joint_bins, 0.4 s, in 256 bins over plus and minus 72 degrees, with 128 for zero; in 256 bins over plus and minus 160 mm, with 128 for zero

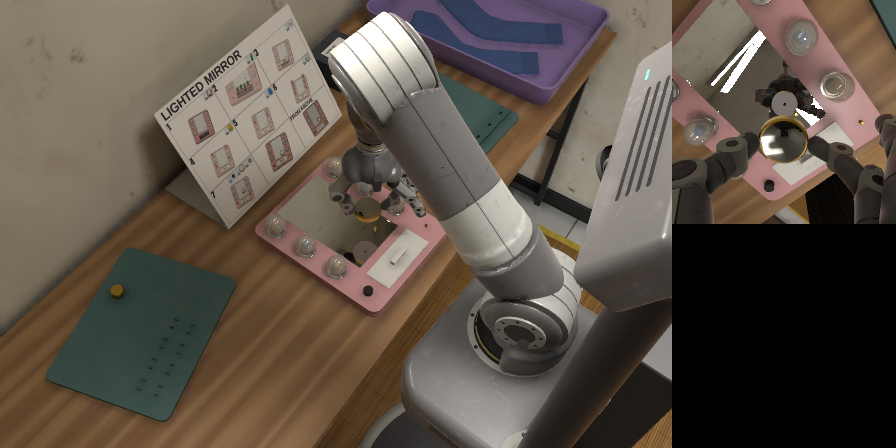R joints -16 36 -43 125 34 41 61, 461 -153 125, 1 1 -100, -66 -75 -1, 50, tips 0 -38 176, 30 101 174, 0 35 178, -30 100 174. Torso joints 804. Base. Camera -56 546 1270, 38 -44 -81, -76 -65 0

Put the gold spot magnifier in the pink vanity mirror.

133 129 129 128 130 127 123 59 128 128 128 128 128 128 128 128 128 128 128 128 128 128 128 128
